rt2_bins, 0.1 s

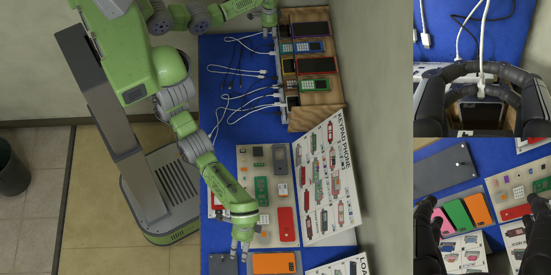R 98 -601 1007, 0 0 -100, 70 71 0, 126, tips 18 -74 147, 18 74 147, -18 74 147, -18 -74 147. L 652 147 902, 3 -2 -100, 46 89 0, 0, tips 19 5 131, 18 -5 132, -18 -12 130, -18 11 130. Base. Camera -124 -968 2527, 17 44 -88, 88 -47 -6

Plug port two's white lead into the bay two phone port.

0 128 128 128 128 128 128 0 128 128 128 128 128 128 128 128 128 128 128 128 128 128 128 128 129 129 255 128 128 128 128 128 128 128 128 128 128 128 128 128 128 128
